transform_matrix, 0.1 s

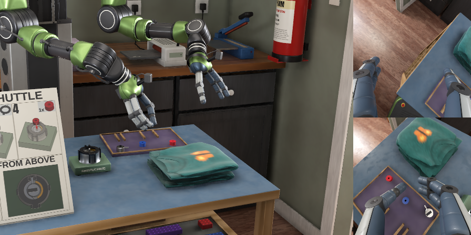R 587 40 957, 51 26 -82, 49 -87 3, 23, tips 0 -20 146, 12 20 147, -12 20 147. L 546 320 984, 53 11 -84, 36 -93 10, 126, tips 0 75 145, 12 -74 147, -12 -74 147. Base. Camera 1860 -840 1497, -75 58 -32, 60 80 3
right matrix: 0.706 0.492 0.510 0.587 0.420 -0.870 0.257 0.040 0.570 0.033 -0.821 0.957; gripper: 0.023; thumb: 0.000 -0.020 0.146; index: 0.012 0.020 0.147; middle: -0.012 0.020 0.147
left matrix: 0.769 0.362 0.527 0.546 0.359 -0.927 0.114 0.320 0.529 0.101 -0.842 0.984; gripper: 0.126; thumb: 0.000 0.075 0.145; index: 0.012 -0.074 0.147; middle: -0.012 -0.074 0.147
base: 0.000 0.000 0.000

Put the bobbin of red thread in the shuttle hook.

right matrix: 0.642 0.597 0.481 0.585 0.540 -0.797 0.270 0.104 0.545 0.086 -0.834 0.939; thumb: 0.000 -0.021 0.146
left matrix: 0.769 0.362 0.527 0.545 0.359 -0.927 0.113 0.320 0.529 0.102 -0.843 0.984
